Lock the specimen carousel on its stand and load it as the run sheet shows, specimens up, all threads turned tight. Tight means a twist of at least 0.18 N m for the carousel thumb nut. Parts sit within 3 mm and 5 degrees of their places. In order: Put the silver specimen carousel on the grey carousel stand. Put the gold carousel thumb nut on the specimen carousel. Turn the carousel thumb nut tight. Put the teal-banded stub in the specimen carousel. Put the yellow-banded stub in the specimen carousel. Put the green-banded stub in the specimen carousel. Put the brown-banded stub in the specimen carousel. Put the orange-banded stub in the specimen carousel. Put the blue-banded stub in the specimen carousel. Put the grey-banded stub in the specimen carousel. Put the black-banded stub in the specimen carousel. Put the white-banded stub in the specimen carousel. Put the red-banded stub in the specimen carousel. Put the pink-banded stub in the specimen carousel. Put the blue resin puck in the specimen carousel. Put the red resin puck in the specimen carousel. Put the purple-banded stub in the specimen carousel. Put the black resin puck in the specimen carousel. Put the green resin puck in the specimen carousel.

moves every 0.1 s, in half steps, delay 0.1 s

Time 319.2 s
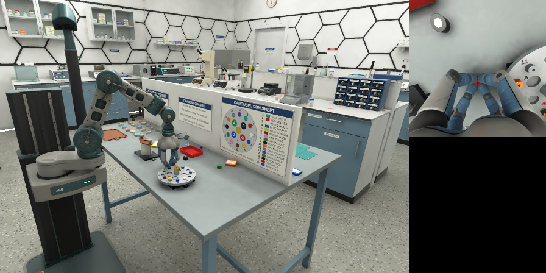C519 R457634526500600500465500406010t500486657i514500658m500515657r485500657e400529508

R500492500
R500474500
R500450498
R505428493500496500500
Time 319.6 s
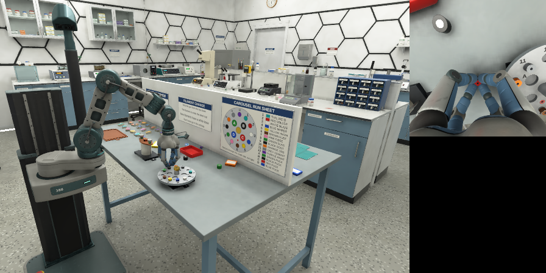C519 R457631526500600500465500406011t500486657i514500658m500515657r485500657e399528508

R515412481500488500500
R532414460500476500500
R550428435500460500500
R567452416498448502500
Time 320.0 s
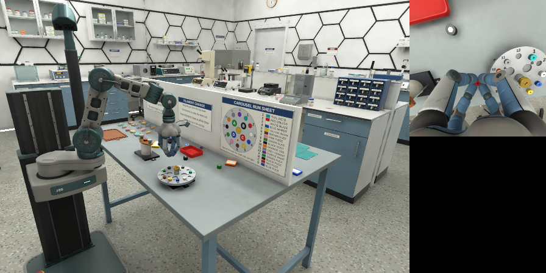C519 R460614522500600500474500404011t500486657i514500658m500515657r485500657e394527504

R575478404498440502500
R577508404500438500500
R573538405500442500500
R562560421500450500500
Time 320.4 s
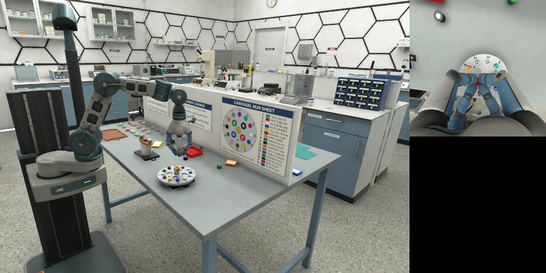C519 R475609503500600500515500401011t500486657i514500658m500515657r485500657e405531496

R545572444500464498500
R527562467500478498500
R512540484
R503520495
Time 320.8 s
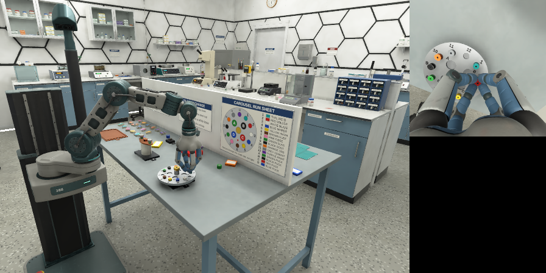C519 R484620491499600500540500408011t500486657i514500658m500515657r485500657e416538489

R498508500
hold
hold
hold
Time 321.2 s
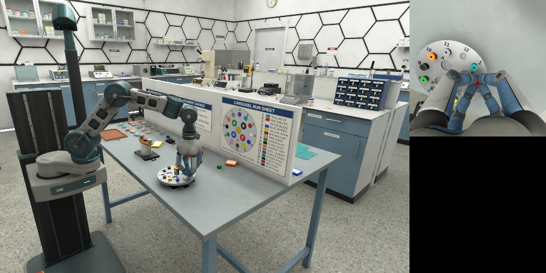C519 R485624490500600500542500409011t500486657i514500658m500515657r485500657e416539489

R500500500
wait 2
R500502500
R500504500
R502508500
R500510500
R500510500
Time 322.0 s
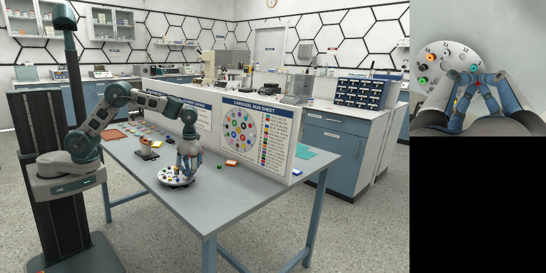C519 R486625490500600500542500409011t500486657i514500658m500515657r485500657e417539489

R500508500t500505498i490500494
R500506500
R500506500
R500500500
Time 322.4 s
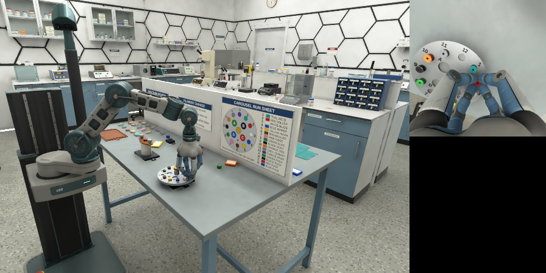C519 R486627490500600500542500409010t500485657i514500657m500515657r485500657e417540489

hold
hold
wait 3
Rt500503499i493500497m500494497r506500497
Rt500501499i498500499m500499499r501500499
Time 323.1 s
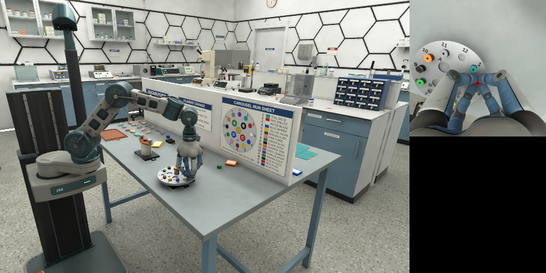C519 R486627490500600500542500409010t500485657i514500657m500515657r485500657e417540489

Rt500499500i502500500m500502500r498500500
Rt500496500i504500500m500503500r497500500
Rm500503500r497500500
hold
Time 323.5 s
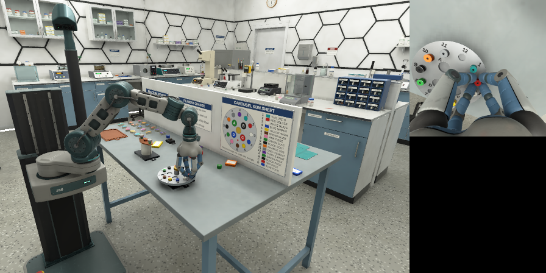C519 R486627490500600500542500409016t500483657i517500657m500517657r483500657e417540489

hold
Ri501500500
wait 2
R500492500
R498482500
R494456499i501500500m500501500r499500500
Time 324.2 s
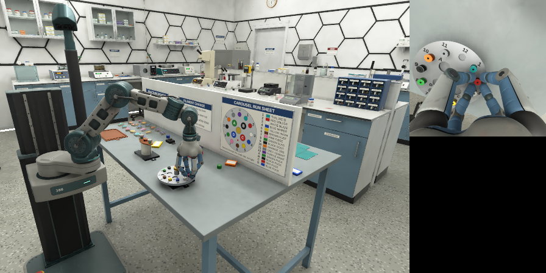C519 R486626490500600500542500409019t500481657i519500657m500519657r481500657e417540489

R486432498t500499500
R459416495
R428416492500502500500
R398434486500504500500
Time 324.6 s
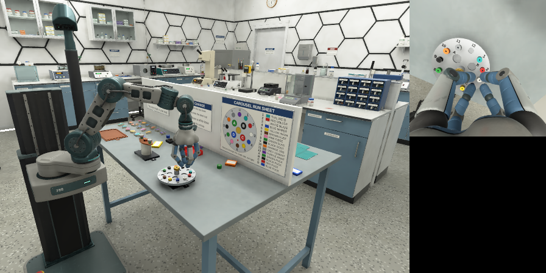C519 R480611489500600500542499409020t500480657i520500657m500520657r480500657e411535489

R380460485500504502500
R372484485500504502500
R370496485500504502500
R368500485500504502500
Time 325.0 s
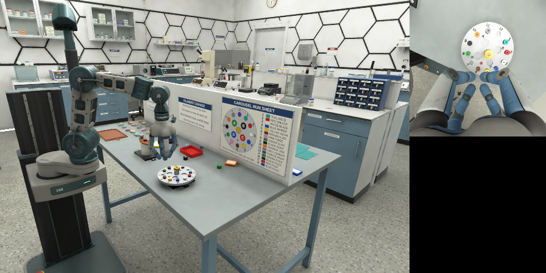C519 R455604487501600500539499408021t500480657i520500657m500520657r480500657e387525486

R368502483500504502500
R368508483501504504500
R372514485501504504500
R384514487501504504500
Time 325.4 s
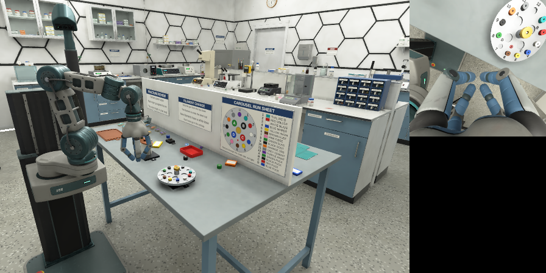C519 R427605484501600500536499407021t500480657i520500657m500520657r480500657e359524483

R403510488500504502500
R436504492
R465502496
hold
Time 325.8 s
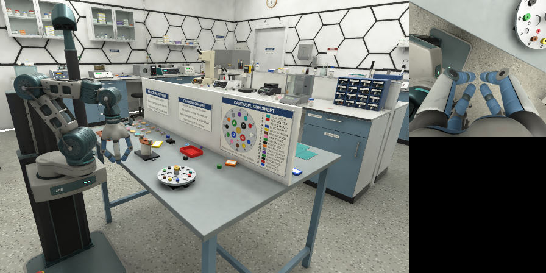C519 R410606482502600500535499406021t500480657i520500657m500520657r480500657e338532482

hold
R500500500
hold
hold
B496500500
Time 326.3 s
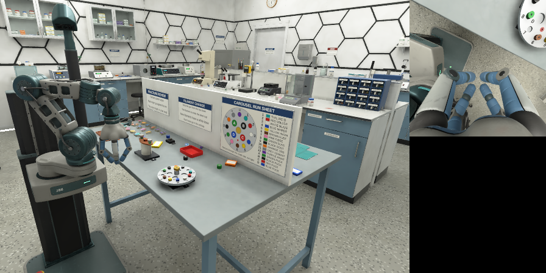C519 R409607482500600500534500406021t500480657i520500657m500520657r480500657e337533482

B489500500
B482500500
B474500499
B467500499
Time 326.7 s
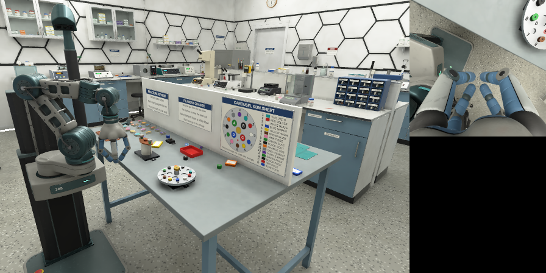C519 R406607485500600500534500406021t500480657i520500657m500520657r480500657e334533485

B461500499
B455500499
B449500499
B443500499
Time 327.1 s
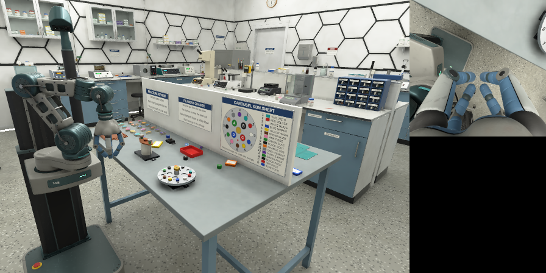C519 R395607497500600500534500406021t500480657i520500657m500520657r480500657e323533498

B439500499
B436500499
B433500499
B431500498
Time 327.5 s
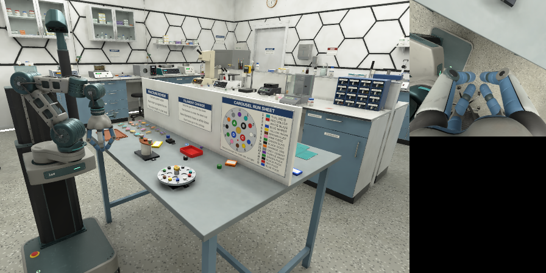C519 R378607517500600500534500406021t500480657i520500657m500520657r480500657e306533518

B430500498
B430500498
B430500499
B431500499
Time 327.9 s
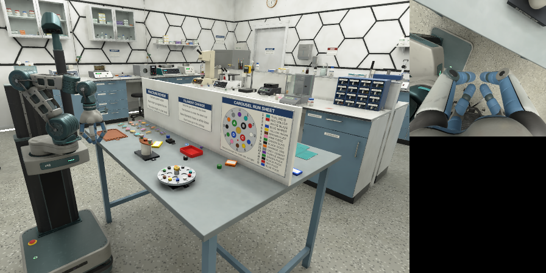C519 R358607541500600500534500406021t500480657i520500657m500520657r480500657e286533541

B433500499
B436500499
B439500499
B444500499
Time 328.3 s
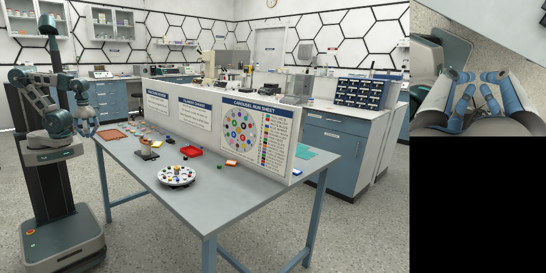C519 R339607563500600500533500406021t500480657i520500657m500520657r480500657e267533564

B449500499
B455500499
B461500499
B468500499
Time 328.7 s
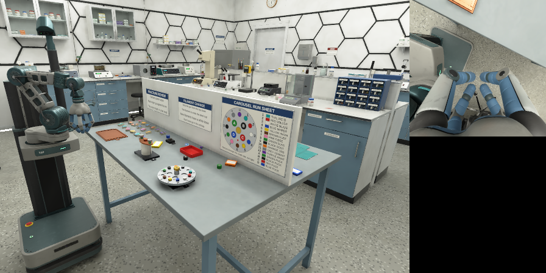C519 R324606581500600500533500406021t500480657i520500657m500520657r480500657e253533582

B474500499
B482500500
B489500500
B496500499
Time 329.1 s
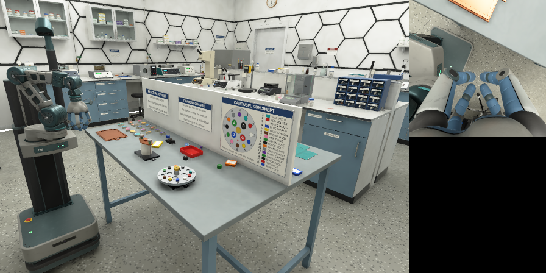C519 R317606590500600500533500406021t500480657i520500657m500520657r480500657e245533591

B496500496
B492500490
B485501483
B479501476
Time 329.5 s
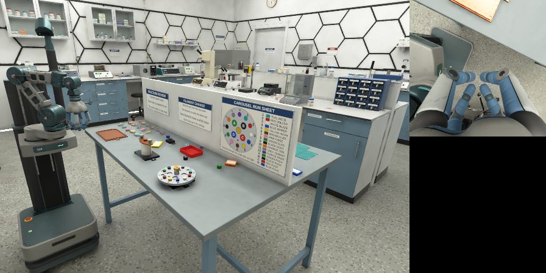C519 R315607591500600500532500405021t500480657i520500657m500520657r480500657e243533593

B473501470
B468501465
B463502458
B458502453
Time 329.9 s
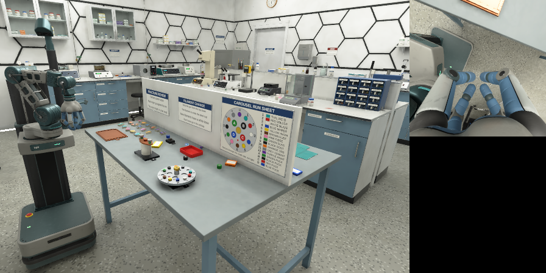C519 R305607592500600500523500403021t500480657i520500657m500520657r480500657e234533601

R498500498 B453502448
B449503444
B445503438
B441504435
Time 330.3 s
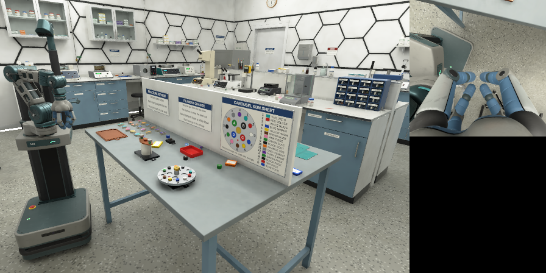C519 R288607597500600500507500400021t500480657i520500657m500520657r480500657e219533617

B438504432
R500498502500502500500 B435505428
B433505426
B431505424
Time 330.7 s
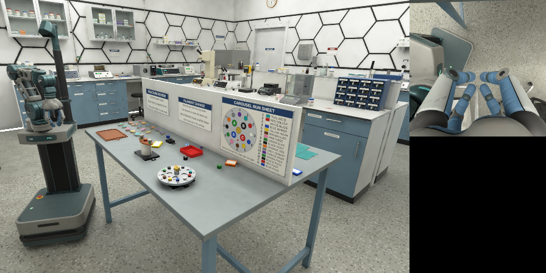C519 R267607608500600500485500401021t500480657i520500657m500520657r480500657e204533643

R500500500 B429505423
B428506420
B428506419
B428506421
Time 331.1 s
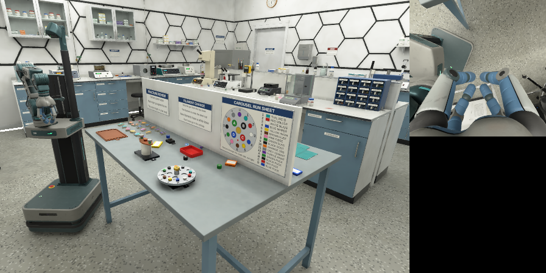C519 R247606626500600500461500408021t500480657i520500657m500520657r480500657e195533675

B428506422
B429506422
B430506423
B432506426
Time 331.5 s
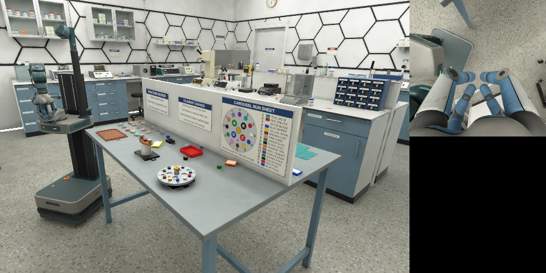C519 R231606649500600500440500420021t500480657i520500657m500520657r480500657e193533709

B434505428
B437505432
B440505435
B443504439
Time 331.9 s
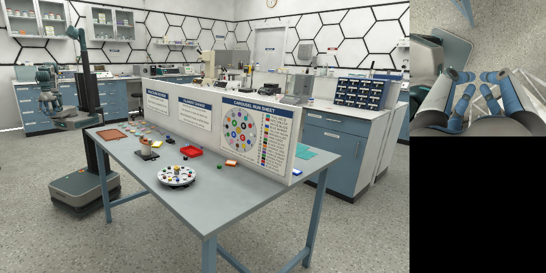C519 R222606672500600500423500436021t500480657i520500657m500520657r480500657e199533740

B447504445
B452503449
B456503455
B461502461
